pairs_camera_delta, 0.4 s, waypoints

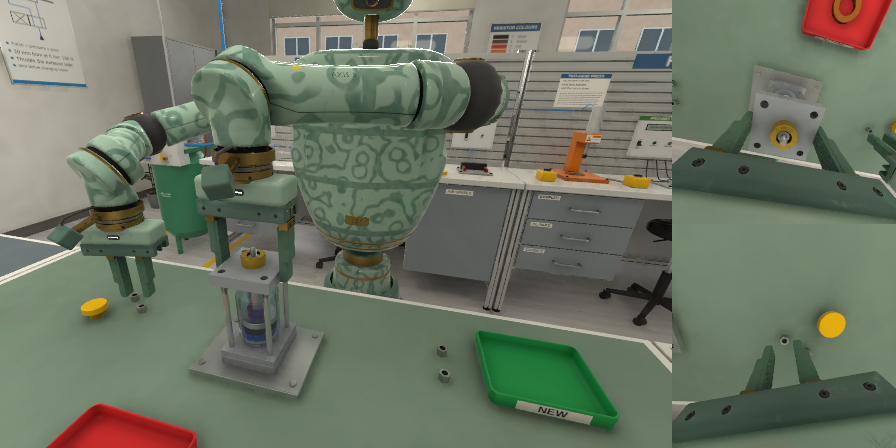R -341 110 526, -3 93 37, -100 -2 -2, 27. L -108 55 403, -2 93 37, -97 -11 22, 80. Base. Camera 351, 2 -93 -37

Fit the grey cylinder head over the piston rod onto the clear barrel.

R: position x=+0 y=+0 z=+0 | L: position x=+0 y=+8 z=+4 rotation rx=-0.1 ry=-0.1 rz=+0.1 grip=-10 | base forward=+0 left=+0 turn_left=+0.0
